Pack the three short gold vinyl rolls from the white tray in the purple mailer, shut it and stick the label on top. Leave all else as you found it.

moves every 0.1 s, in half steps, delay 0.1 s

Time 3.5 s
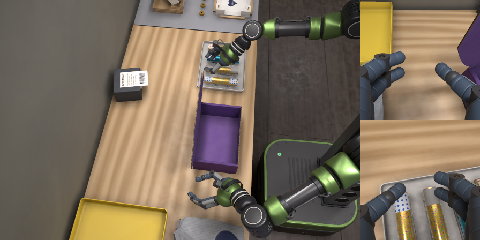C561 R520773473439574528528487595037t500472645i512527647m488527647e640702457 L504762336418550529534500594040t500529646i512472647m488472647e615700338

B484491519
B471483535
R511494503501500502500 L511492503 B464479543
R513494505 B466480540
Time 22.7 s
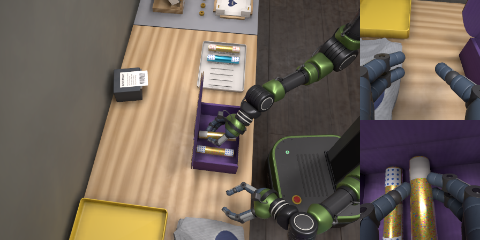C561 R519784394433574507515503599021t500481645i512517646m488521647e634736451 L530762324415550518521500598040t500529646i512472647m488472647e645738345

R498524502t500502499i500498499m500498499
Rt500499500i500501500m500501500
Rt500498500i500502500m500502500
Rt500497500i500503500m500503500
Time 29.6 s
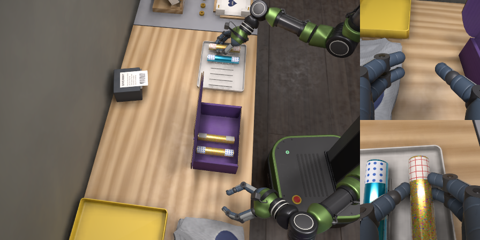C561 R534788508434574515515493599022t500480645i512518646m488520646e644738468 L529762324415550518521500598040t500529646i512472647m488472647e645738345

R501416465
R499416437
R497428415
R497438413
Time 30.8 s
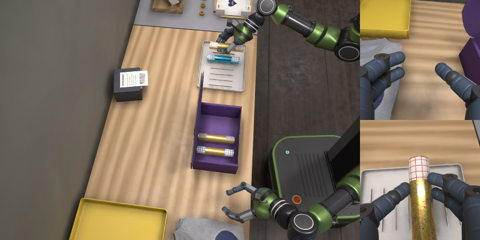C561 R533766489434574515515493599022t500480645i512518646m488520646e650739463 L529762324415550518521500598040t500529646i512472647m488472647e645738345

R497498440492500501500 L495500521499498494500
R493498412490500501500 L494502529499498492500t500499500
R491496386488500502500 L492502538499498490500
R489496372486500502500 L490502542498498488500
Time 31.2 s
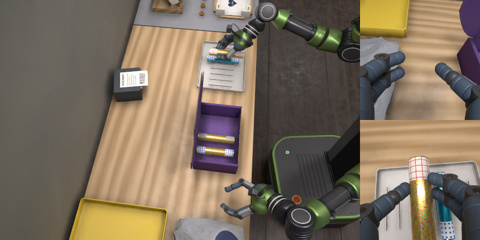C561 R532766478434574512515497599022t500480645i512518646m488520646e652739462 L528762328417553517520500598040t500529646i512472647m488472647e645738345

R490496366484500502500 L490502542498498488500
R490498364484498502500 L490500544498498488500i500501500m500501500
R490498364484498504500 L488502544498498488500
R488498364486498504500 L489502548498496486500
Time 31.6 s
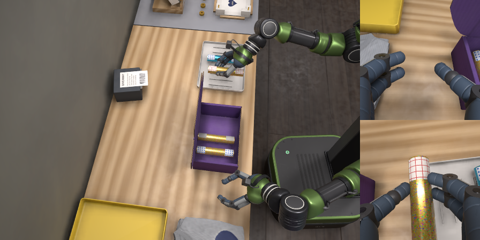C561 R530766455434574506515506599022t500480645i512518646m488520646e655739462 L527763335421559516519500598039t500528646i512473647m488473647e645738346

R484496365488500502500 L487502550498496486500
R479494364492500501500 L486502557498496484500
R476494364 L485504561498498484500
R476496366 L483504563497496482500t500498500i500501500m500501500
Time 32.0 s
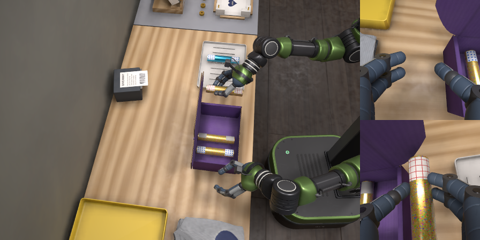C561 R527765432433574502516511598022t500480645i512518646m488520646e652739462 L524764344426566513517500599038t500528646i512473647m488473647e644738347

R475506372 L485504563497496482500t500499500
R478520384 L487502559498496484500
R486552419 L490500542
R493580456 L495502523499500494500
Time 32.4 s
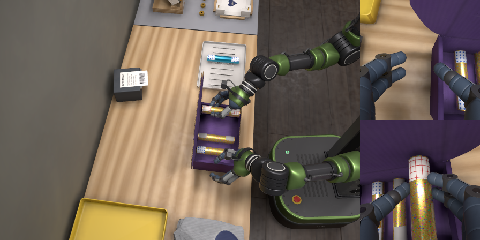C561 R522767410433574502516512598022t500480645i512518646m488520646e643738458 L521765354433573510514500599036t500527646i512474647m488474647e640738348

R500596486 L500504512
R502592498 L500506516
R500572502 L498512527
R499550504t500511496i500492498m500487496 L495516535
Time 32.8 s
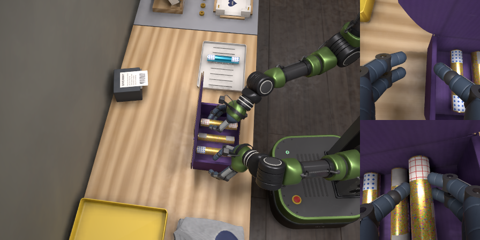C561 R521783407433574502515512598022t500480645i512518646m488520646e641738457 L521766357434575510515500599036t500527646i512474647m488474647e639738349

R496532503 L495518537
R496522503t500508498i500494499m500490497 L497516535
Rt500503499i500498499m500497499 L499510522
Rt500499500i500501500m500501500
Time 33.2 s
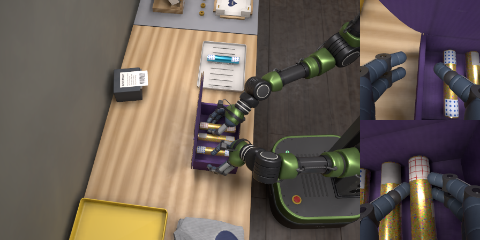C561 R521789407433574501515512598022t500480645i512518646m488520646e640738456 L520769363434575510515500599036t500527646i512474647m488474647e639738350

R502500500t500498500i500502500m500502500
Rt500497500i500503500m500503500
Rt500496500i500504500m500504500 L502500500
Rt500497500
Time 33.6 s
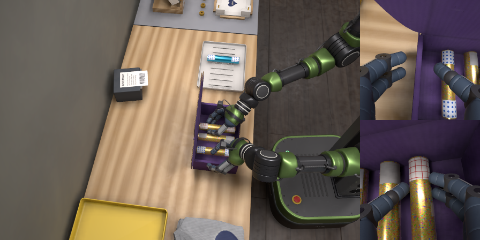C561 R521789407433574501515512598028t500477645i512520646m488523647e640738456 L519769364434574510515500599036t500527646i512474647m488474647e639738350

Ri500504500
R502498502i500502500
hold
hold
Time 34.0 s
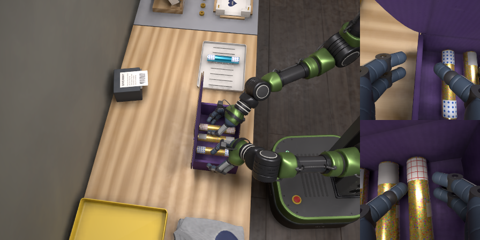C561 R521789407433574501515512598033t500474645i512524646m488525646e640738456 L519770364434574510515500599036t500527646i512474647m488474647e639738350

hold
R502486500 L502506502
R504470499 L502516502
R506440499i500501500 L502534502
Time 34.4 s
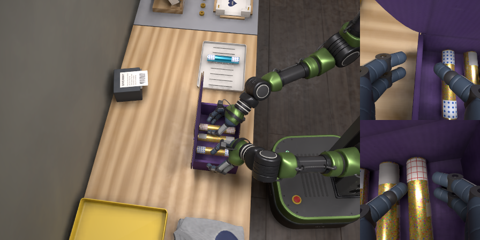C561 R521788407433574501515512598033t500474645i512524646m488526646e640738456 L519770364434574510515500599036t500527646i512474647m488474647e639738350

R508414501t500497500i500503500m500502500 L502548500t500499500
R508392499502498502500i500503500 L502562500t500495499i500503499m500503499
R512386498504496501500t500496500i500504500m500503500 L502568500t500496500i500504500m500504500
R516400498515490506500 L502554500t500498500i500502500m500502500
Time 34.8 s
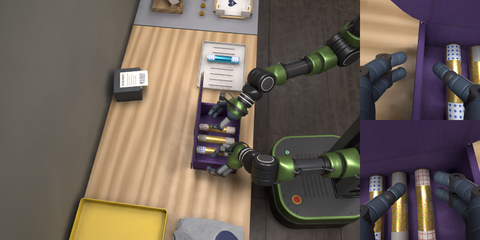C561 R522774407432573501514512598038t500472645i512527647m488527647e642738457 L519779364434574510515500599033t500525645i512475646m488475646e640738350

R520420497526484508500t500498500i500503500m500502500 L502534500t500494498i500505499m500505499
R521442495536480511500 Lt500499500i500501500m500501500
R521454495538478510500t500498500i500502500m500502500 Lt500496499i500503499m500503499
R519460495540478510500 Lt500499501i500502501m500502501
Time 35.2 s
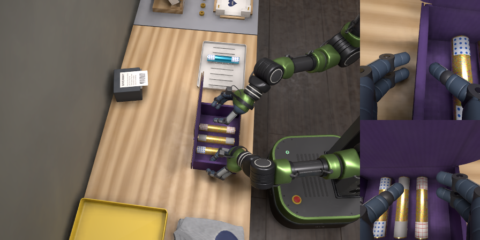C561 R525760406428570506505497600043t500470645i512530647m488529647e642738457 L519785364434574510515500599026t500521645i512478646m488478646e639738350

R519462495538478510500t500498500i500502500m500502500 Lt500499500i500501500m500501500
R519464495538476512500 Lt500495499i500504499m500504499
R521464495538476512500t500498500i500502500m500502500 Lt500499500i500502500m500502500
R521464495538476512500 Lt500498500i500502500m500502500
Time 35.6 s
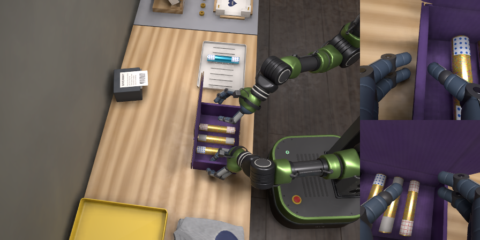C561 R527754405423563511492474596046t500468645i512532647m488531647e642738456 L519785364434575510515500599020t500518644i512481646m488481646e639738350

R521462495538478510500t500498500i500502500m500502500 Lt500499501i500501501m500501501
R519462495538478510500 Lt500498501i500504501m500504501
R519462495538478510500t500498500i500502500m500502500 Lt500499500i500501500m500501500
R519464495540476510500 Lt500495498i500505498m500505498
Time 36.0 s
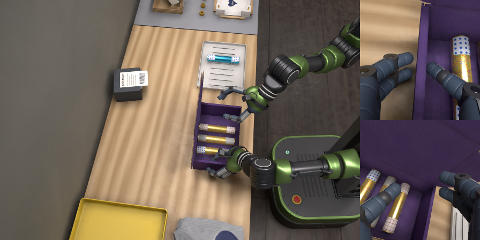C561 R531748404417554513482452586050t500466645i512533647m488533647e643738455 L519785364434574510515500599016t500516645i512484647m488484647e639738350

R516464496540478510500t500498500m500502500 Lt500499500i500501500m500501500
R507462495540478510500i500501500 Lt500497499i500503499m500503499
R497460494540478508500i500501500m500502500 Lt500500501i500501501m500501501
R485460492541478504500 Li500500501m500500501
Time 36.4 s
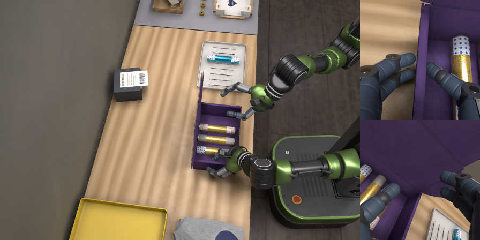C561 R533741403412546514475432569053t500464645i512534646m488534646e642738454 L519785364434574510515500599011t500514644i512486646m488486646e639738350

R473460492541480502500t500499500i500502500 Lt500496499i500503499m500503499
R463460493543482502500i500501500 Lt500491497i500507498m500507498
R456460492542482500500i500501500m500501500
R454458493542482500500i500501500 Lt500490496i500508497m500508497
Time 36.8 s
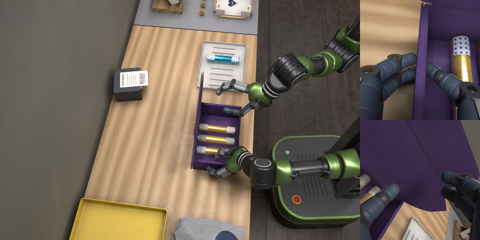C561 R527735402410541513469417547055t500463645i512535646m488535646e636736449 L519785364434575510515500599006t500511644i512488646m488488646e639738350

R454458493542482500500t500499500m500501500
R454458493542482500500i500501500 Lt500490496i500508497m500508497
R457460494540484500500
R465468495535486501500
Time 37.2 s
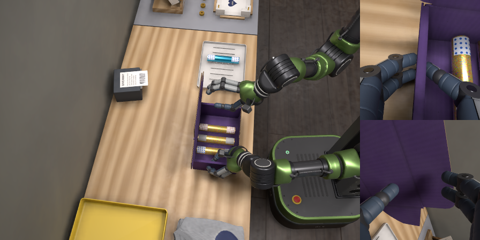C561 R519728401408538513465409521056t500463645i512536646m488536646e626733442 L519785364434575510515500599005t500511644i512489646m488489646e640738350

R475476496524490500500
R488486498514494500500
hold
hold
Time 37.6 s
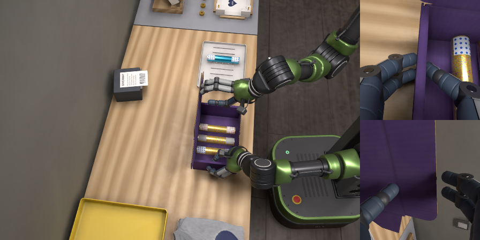C561 R514724400408536513464407505056t500463645i512536646m488536646e621730438 L519785364434575510515500599005t500511644i512489646m488489646e640738350

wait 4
R503498504
hold
hold
hold
R492504503499500496500 Lt500488494i500510496m500510496
R480512503499500492500 Lt500482490i500515493m500515493
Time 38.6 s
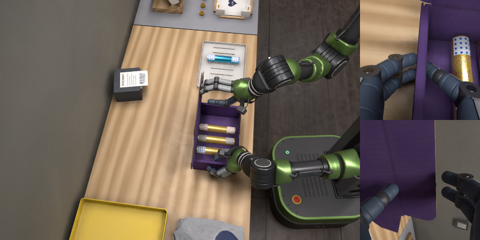C561 R514724400408536513464407505056t500463645i512536646m488536646e620730438 L519785364434575510515500599005t500511644i512489646m488489646e640738350

R470532504 Lt500481490i500516493m500516493
R470546504
R484542504502500514500 L502498502
R500526502504500530500
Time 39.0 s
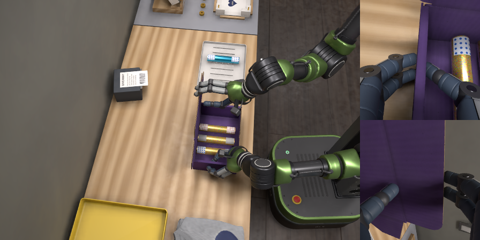C561 R510728400409539513461408506057t500463645i512537646m488537646e618729438 L519785364434575510515500599004t500510644i512489645m488489645e640738350

R514510500506498542500
R518506499507498545500
R518508499505498548500
R518512499505500550500
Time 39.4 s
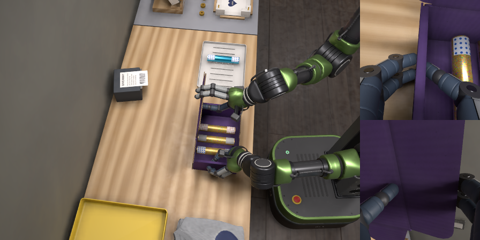C561 R510731400403521514480402503058t500462645i512538646m488537646e626733441 L520785364434574510515500599004t500510644i512489645m488489645e640738350

R520516499507500549500t500500501
R524520498507500549500t500499501
R528530500507500547500i500498500m500498500
R534540497507500545500
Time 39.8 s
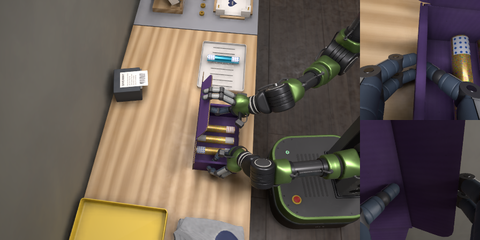C561 R513733400401493514507400499057t500464645i512538647m488538647e635736446 L519785364434574510514500599004t500510644i512489645m488489645e640738350

R536554497505500536500t500497501m500497500
R536564497i500495500m500495500
R536566497500498502500i500493500m500493500
R536564497498500488500t500500499i500493500m500493500
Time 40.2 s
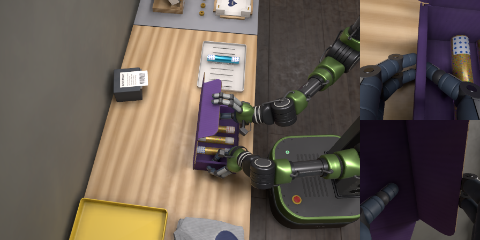C561 R519740399405471514528404496062t500462646i512541647m488541647e640737450 L519785364434574510514500599004t500510644i512489646m488489645e639738350

R530560498496500472500i500493500m500493500
R522556499495500464500i500493500m500492500
R512544500497500464500i500493499m500493499
R508532501496500470500i500493499m500493499
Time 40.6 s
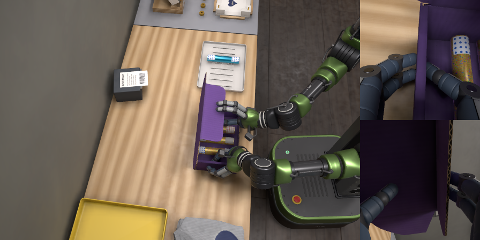C561 R524750398402483514517401498059t500462645i512538647m488538647e642738451 L519785364434574510514500599004t500510644i512489646m488489645e639738350

R514512502493500479500
R525498504486498486500 Lt500483491m500515493
R548480507478494487500 Lt500484492i500514494m500513494
R563470513468492487500 Lt500487494i500511495m500511495
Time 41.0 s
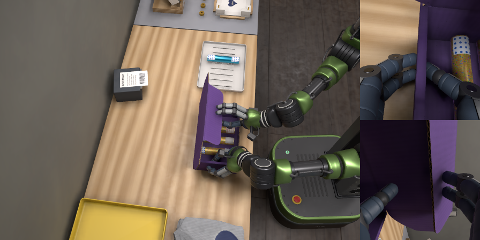C561 R526754398401497514503400502057t500462645i512536646m488536647e643738452 L519785364434575510514500599004t500510644i512489646m488489645e640738350

R564468521461492486500 Lt500491496i500509497m500508497
R555474528457492486500i500499500 Lt500494498i500506498m500505498
R540484538455492486500i500503500m500497499 Lt500498499i500502499m500502499
R529492544456492488500i500505500m500501500 Lt500500499i500499500m500499500
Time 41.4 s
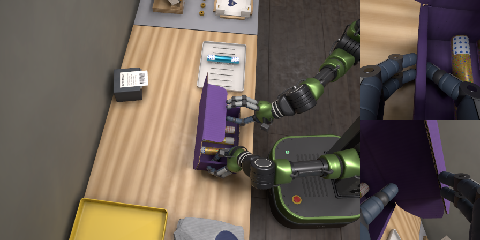C561 R536749401401507508495403522054t500462645i512532646m488533646e651739460 L520785364434574510515500599005t500511644i512489646m488489646e640738350

R523496547456492488500m500504500 Lt500501500i500498500m500498500
R520498550456492488500m500504501 Lt500499500i500500499m500500499
R518500550458494488500 L502494500t500501500i500499500m500499500
R514500551458494488500t500501500 L502488500t500503500i500496500m500497500
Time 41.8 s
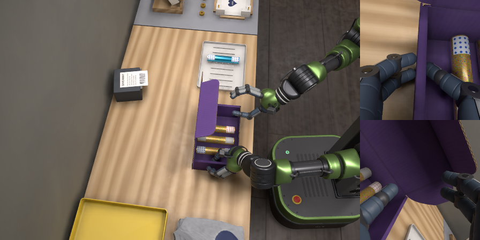C561 R540749408401516500486413547057t500462645i512536646m488535646e661739467 L520785364434574510515500599009t500513644i512487646m488487646e640738350

R510500551458496488500 L502478500t500510500i500491500m500492500
R506500552457496486500 L502470500t500506501i500495501m500495501
R500500551457496484500t500504500i500497501m500497500 L502460502t500508501i500493501m500492501
R496502551457496482500t500502501i500498501m500498500 L502452500t500506501m500494501
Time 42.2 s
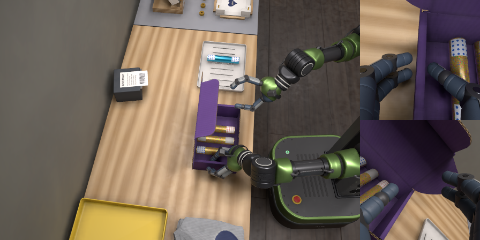C561 R542749417403523493478429566057t500462645i512537646m488536647e669737469 L520782364434574510515500599021t500519645i512481646m488482646e640738350

R492502552459498482500t500504500i500497500m500497500 L502448500t500506500i500494500m500493500
R492502552459498482500t500501500i500499500m500499500 L502446500500500502500t500504500i500496500m500496500
R489502550459498482500 L499444496501504504500t500504500i500495500m500496500
R487502548459498482500i500499500m500499500 L500442490503510508500t500504500i500496500m500496500
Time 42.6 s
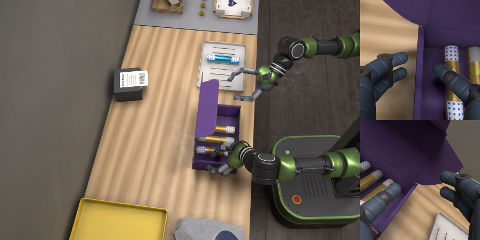C561 R540750426406531484470450581051t500466645i512534647m488534647e671737466 L520774364434574510515500599034t500526645i512475647m488475646e640738350

R482500541463500483500 L497446480506520513500
R478500532469500482500t500501500 L498452470507528519500t500502500i500498500
R477502522475500483500i500499500 L495458464510534523500
R476502516480500485500m500499500 L494460460510536525500t500502500i500499500m500499500
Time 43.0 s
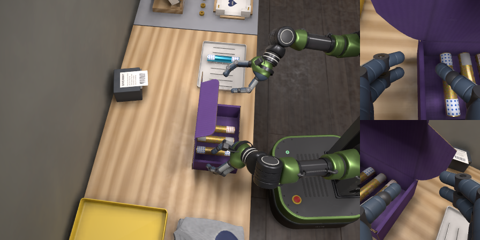C561 R537751433410536476465473590051t500466645i512534647m488533647e667738462 L519765361430569518524498597041t500530645i512471647m488471646e638737349

R478502513482500487500t500504499i500497499m500496499 L494462460512536526500i500499500m500499500
R478502515482500487500t500501500i500498500m500498500 L494462460510536527500i500498500m500498500
R478502515482500487500t500503500i500497500m500497500 L496464462510536525500
R478502515482500487500t500499500i500500501m500501500 L495464464510534525500i500499500
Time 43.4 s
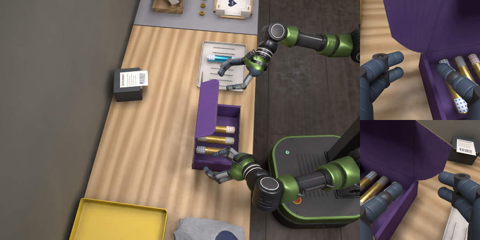C561 R533751435413540471463487592046t500468645i512532646m488531646e660739461 L518758355427557538544498590044t500531645i512470647m488470647e633736344

R482500513484500490500m500501500 L496470470509528519500
R487500510489500492500t500499500m500501500 L497478478506520515500
L500488488503512508500
hold
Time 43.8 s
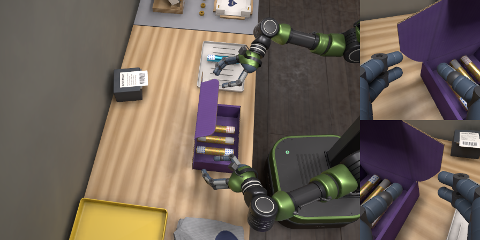C561 R530752437416543467463498593047t500468645i512532647m488531647e655739462 L517753350429545553560500580045t500531645i512469647m488469647e626733339

hold
hold
L502498502
hold
